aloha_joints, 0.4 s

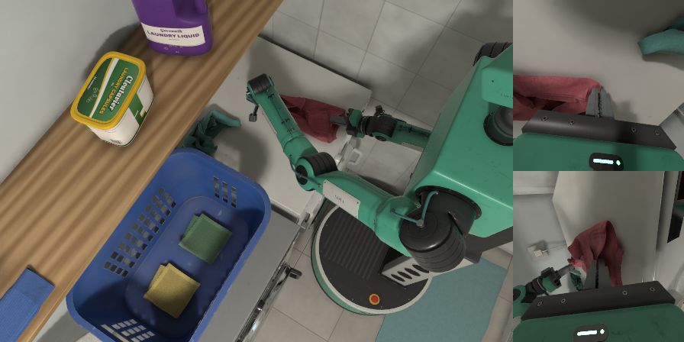R joints -31 -3 -6 114 -17 -24 -77, 425 -206 26, 86 -2 -51, -51 0 -86, 2. L joints 49 -15 -41 35 29 -75 -57, 678 -113 40, 4 -18 -98, 100 -1 4, 3. Torso joints 841. Base. Camera 293 577 1403, 19 -31 -93, -87 -49 -2
[0.852, -0.266, -0.712, 0.618, 0.503, -1.311, -0.987, 0.03, -0.544, -0.048, -0.100, 1.986, -0.300, -0.424, -1.342, 0.02, 0.841, 0.000, 0.000, 0.000]

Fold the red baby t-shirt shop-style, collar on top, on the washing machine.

[0.852, -0.266, -0.712, 0.616, 0.504, -1.312, -0.987, 0.00, -0.545, -0.031, -0.096, 1.994, -0.287, -0.428, -1.337, 0.00, 0.841, 0.000, 0.000, 0.000]
